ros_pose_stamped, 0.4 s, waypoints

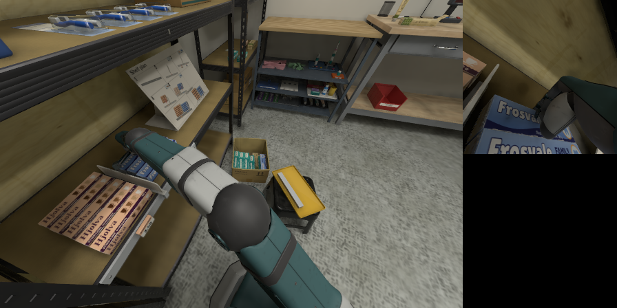R 114 790 669, 3 34 -94, 8 93 34, 0, tips 21 44 80, 17 47 124, 6 43 74. Base. Head 35 49. Camera 4 219 1129, 54 38 -75, 58 -81 0
pose: {position: {x: 0.1135, y: 0.7901, z: 0.6694}, orientation: {x: 0.043, y: 0.984, z: 0.175, w: 0.007}}
gripper: {position: 0.0000}
thumb: {thumb_x: 0.0212, thumb_y: 0.0442, thumb_z: 0.0804}
index: {index_x: 0.0172, index_y: 0.0475, index_z: 0.1244}
middle: {middle_x: 0.0060, middle_y: 0.0434, middle_z: 0.0743}
base: {forward: 0.0000, left: 0.0000, turn_left: 0.000}
head: {pan: 0.618, tilt: 0.849}

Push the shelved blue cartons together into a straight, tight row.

pose: {position: {x: 0.1228, y: 0.7792, z: 0.6919}, orientation: {x: 0.051, y: 0.982, z: 0.180, w: 0.009}}
thumb: {thumb_x: 0.0218, thumb_y: 0.0443, thumb_z: 0.0804}
index: {index_x: 0.0172, index_y: 0.0485, index_z: 0.1244}
middle: {middle_x: 0.0060, middle_y: 0.0434, middle_z: 0.0742}
head: {pan: 0.617, tilt: 0.849}
